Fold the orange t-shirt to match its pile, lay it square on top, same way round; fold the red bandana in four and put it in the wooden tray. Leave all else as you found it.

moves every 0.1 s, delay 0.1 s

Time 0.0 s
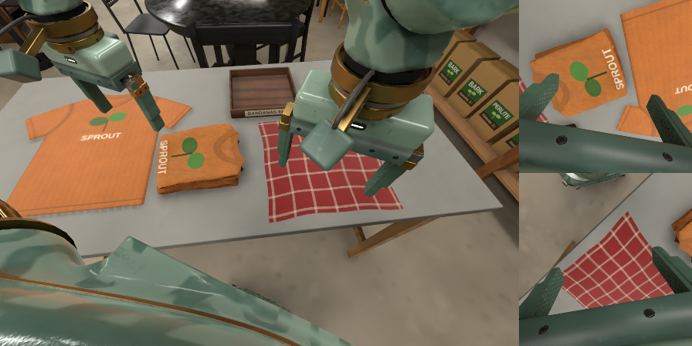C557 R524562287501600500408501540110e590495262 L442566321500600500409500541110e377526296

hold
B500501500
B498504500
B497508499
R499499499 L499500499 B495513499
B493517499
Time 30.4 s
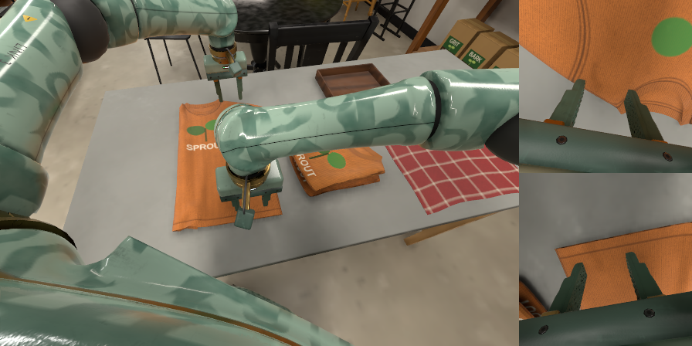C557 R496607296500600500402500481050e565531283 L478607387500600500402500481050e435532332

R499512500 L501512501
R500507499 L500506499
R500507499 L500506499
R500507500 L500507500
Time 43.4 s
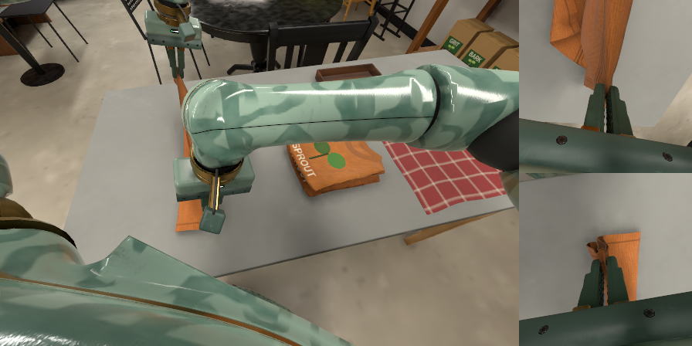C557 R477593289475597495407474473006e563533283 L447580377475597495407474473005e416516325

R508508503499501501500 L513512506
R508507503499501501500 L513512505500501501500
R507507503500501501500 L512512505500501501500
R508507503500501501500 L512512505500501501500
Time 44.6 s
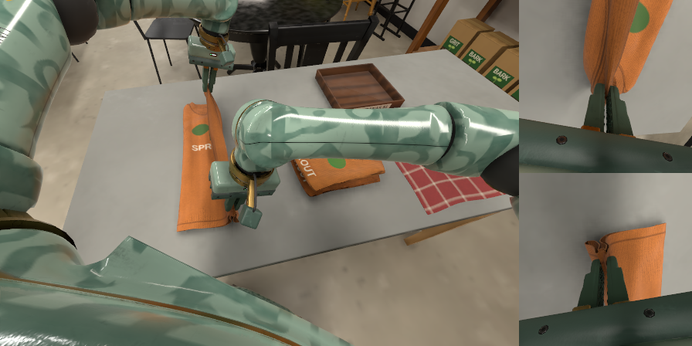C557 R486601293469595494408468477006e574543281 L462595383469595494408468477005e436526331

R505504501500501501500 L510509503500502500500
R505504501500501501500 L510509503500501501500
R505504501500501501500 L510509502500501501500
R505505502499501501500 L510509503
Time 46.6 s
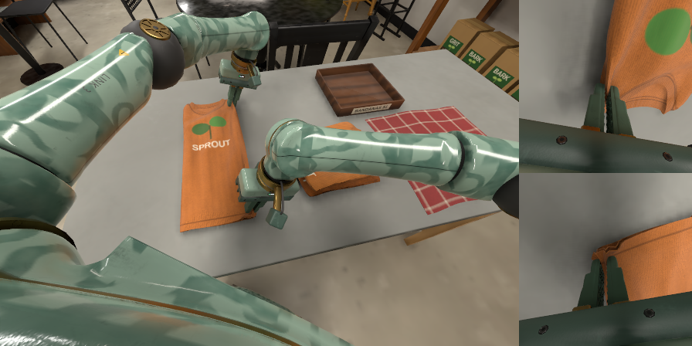C557 R495612295466594494408466481006e582551277 L477611387466594494408466481005e460542330

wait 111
R501499500500500500503 L502499500500500500504
R503499500500500500510 L504499501500500500511
R504499500 L505499500
R504499500500500500508 L505499500500500500508
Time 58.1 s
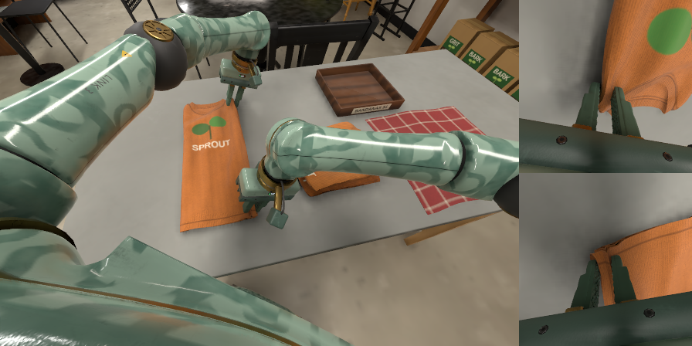C557 R496611295466594494408466481016e583551277 L477611387466594494408466481016e462543330

R504498501 L504498500
R504498501 L504498500500500499500
R505494500500500498500 L505494500500500498500
R505489500501500496504 L505489501501500496504
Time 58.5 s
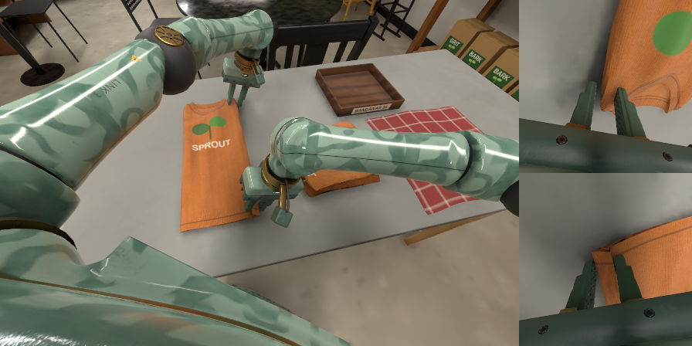C557 R498611296466594494408466481024e584550276 L479611388467594494408466481024e465544329

R505486500501500495500 L505486501501500495500
R505487500501500495500 L505486500501500495500
R506487501501500495500 L505486499501500496500
R506487502501499495504 L504486499501501496504
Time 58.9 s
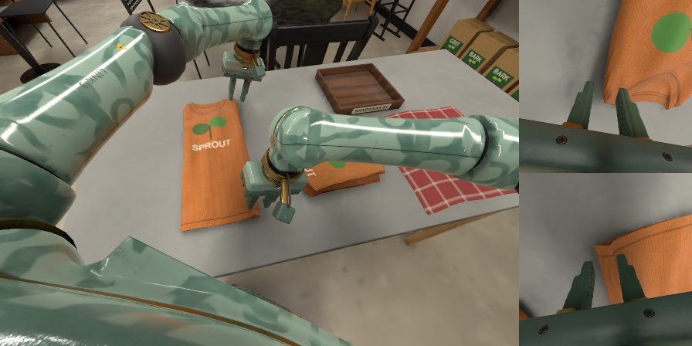C557 R500606296472596495406472481028e584544278 L482606388473596495406472481028e461539330

R504488503501496496500 L496488496500507495500e475482504
R503490504502492496503 L488490493499513495503
R502491505502490496500 L483491490499516496500
R502492506502489496500 L483492489499516496500
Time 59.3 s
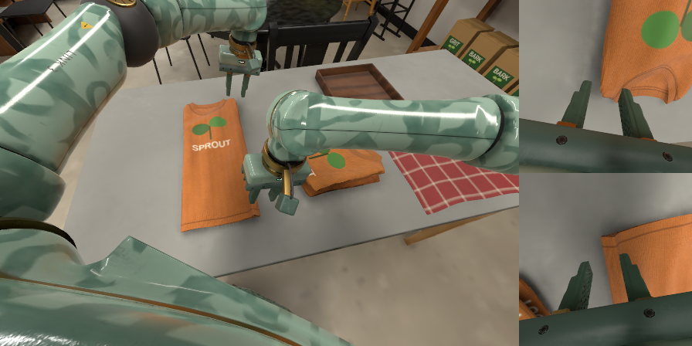C557 R502602298479598495406478475035e582538279 L481602387478598497403478490035e450533332

R503492507502490496500 L483491489498516496500
R502491506502490496505 L483491490498516496505
R502491506502490497500 L483491490499516496500
R503492506502489497500 L484491490499516496500
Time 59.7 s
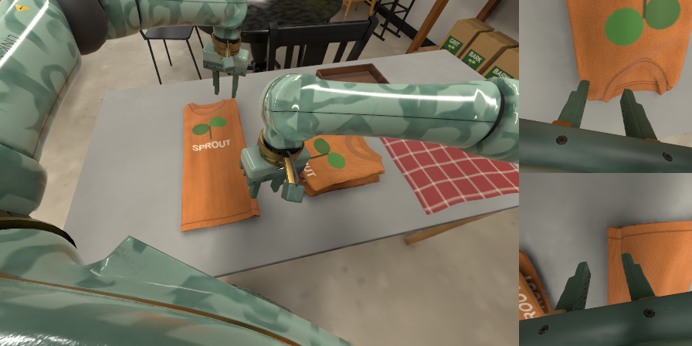C557 R503598301485599495409484461040e579535280 L474598383484599500402484514040e434529331

R503492506503489496500 L484491489498516496500
R503491505503490496505 L483491489498516496505
R503491506502490496500 L483491489499516496500
R503491506502490496500 L483491490499516496500
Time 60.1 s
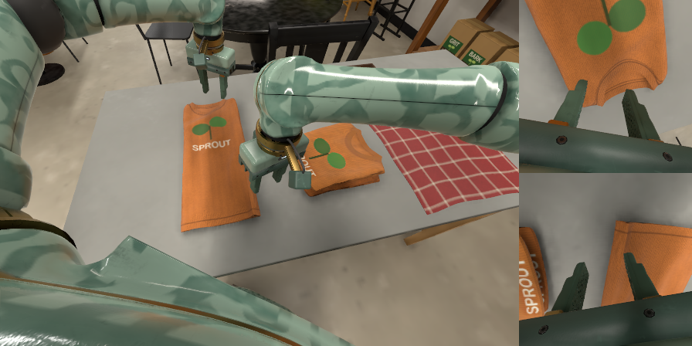C557 R505595303491600497416490447045e577532280 L467595378490600501408491537045e421527329

R502492506502490496500 L484492489498516496500
R502492506502490496505 L484492489498516496505
R502491506502489496500 L483491489499517496500
R503491506503489497500 L484491489499517496500
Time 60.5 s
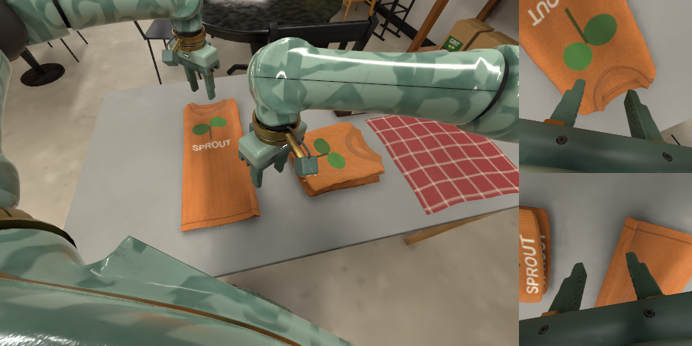C557 R506592306497600498424496435050e574530281 L460591374497600501418497558050e410528325

R504493507502490498500 L489493487499517498500
R505494508501490499503e502505500 L494494486499518500503
R506495508500490500500 L496494485499518501500
R506495507500490500500 L496494484500518500500
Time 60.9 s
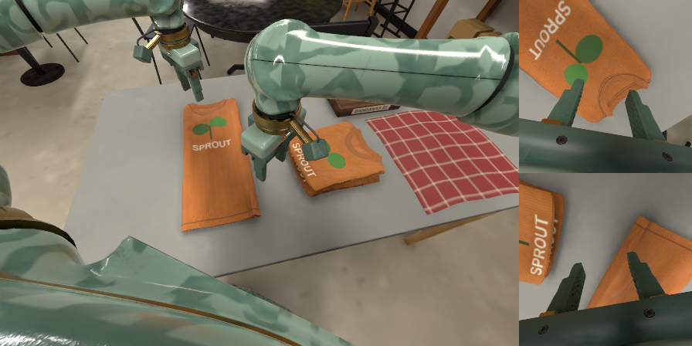C557 R507588309500600500435500424053e574529281 L455588369500600500436500577053e402529320

R505494507500490500500 L496494484500518500500
R505494507500490500500 L496495485500519500503
R505495508500490500500 L496495485500519500500e491497493
R506495508500490500504 L496495485500519500500
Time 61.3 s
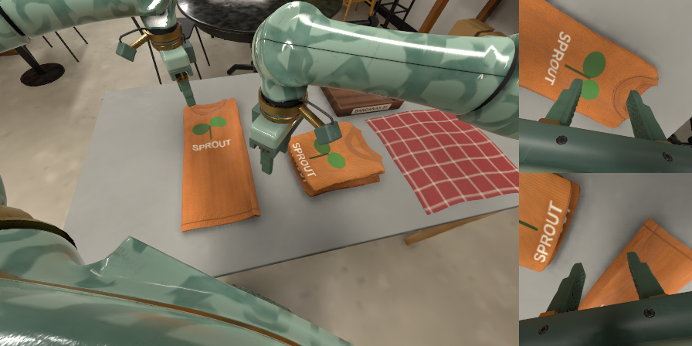C557 R510586312500600500448500415053e575530281 L453586363500600500459500591056e398529317

R505494507501490500500 L496494484499518500500
R505494507501490500500 L496494485499518500500
R505495508500490500500 L497494485500518500500
R505495508500490500503 L496494485500519500504
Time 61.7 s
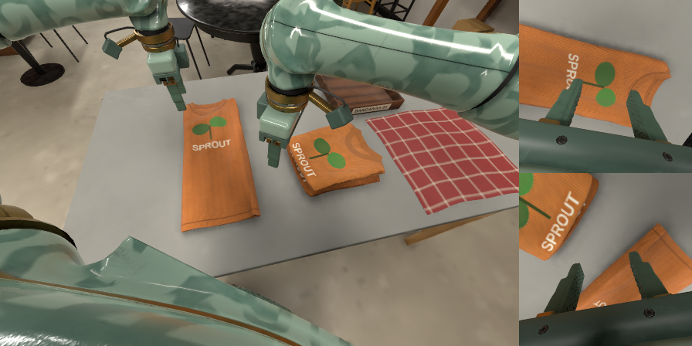C557 R512584316500600500461500408057e575531281 L451584357501600500485500599056e394528314

R505494507500490500500 L496494485500519500500
R505495506500491500500 L496495486500517501500
R503497504500494500500 L498497490500511501500
hold
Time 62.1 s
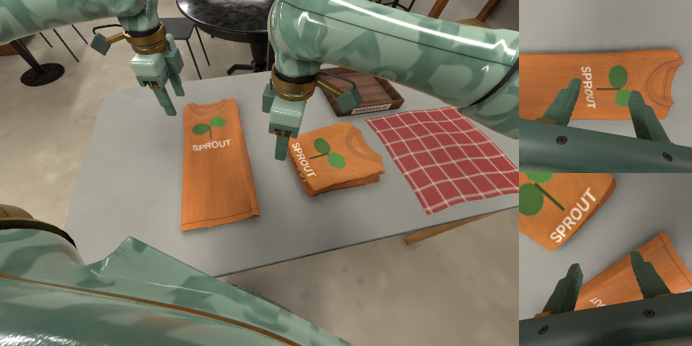C557 R514582319499600500474500403060e575532281 L450582351500600500512500599060e390529311

R500499500
hold
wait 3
R500499499
hold
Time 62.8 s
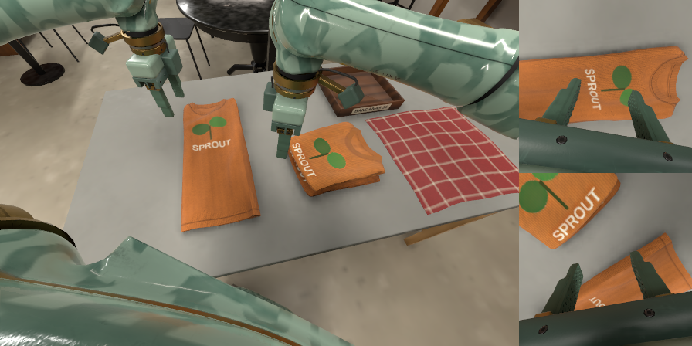C557 R514582320500600500476500403060e575532281 L450582350500600500515500599060e390529311

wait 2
B501499503
B505496514
B510491530
B515487544
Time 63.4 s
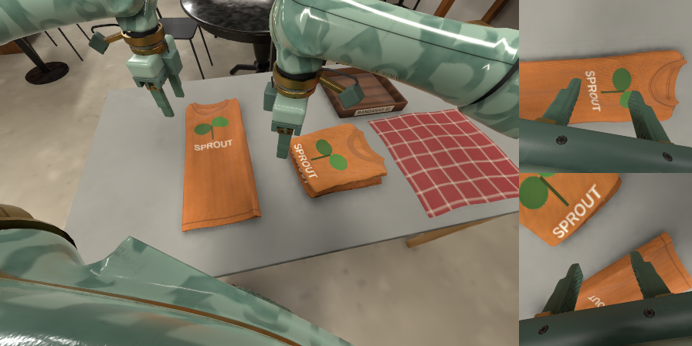C557 R514581320500600500476500403060e576532280 L450582350500600500515500599060e390529312

B519485554
B522484560
B522483561
B520484558
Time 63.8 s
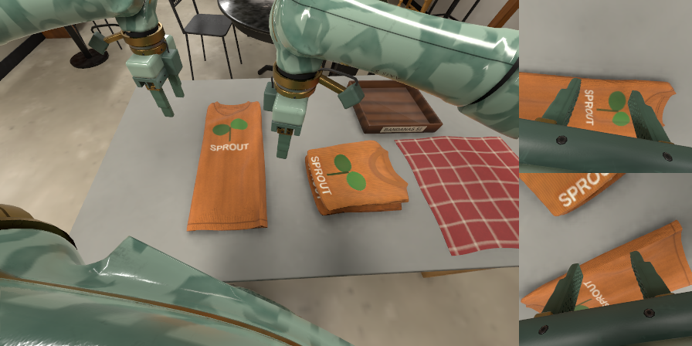C557 R514582319500600500476500403060e576532278 L450582350500600500515500599060e391529312

B517486550
B513489538
B508493523
hold
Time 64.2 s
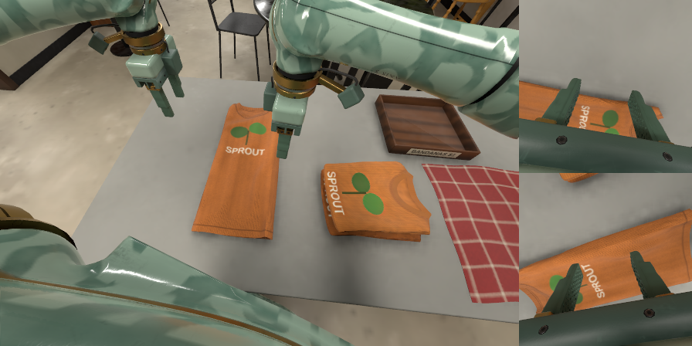C557 R514582319500600500476500403060e575532280 L450582350500600500515500599060e390529311

hold
hold
hold
hold
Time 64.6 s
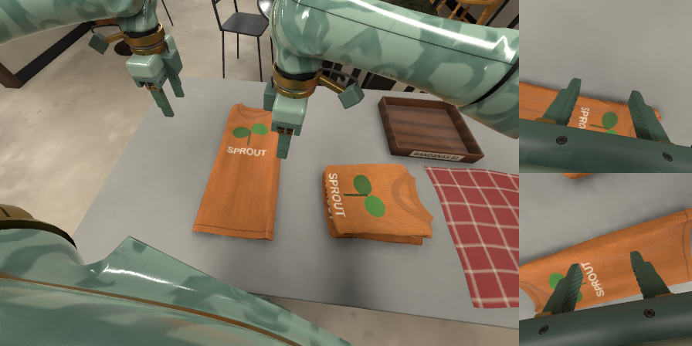C557 R514582320500600500476500403060e575532281 L450582350500600500515500599060e390529311

R498507504500499501500 L511507494
R496515509500498501497 L522515489500499499500
R496520511500497501500 L527519486500499498500
R496519511501497501500 L527519486500500498497
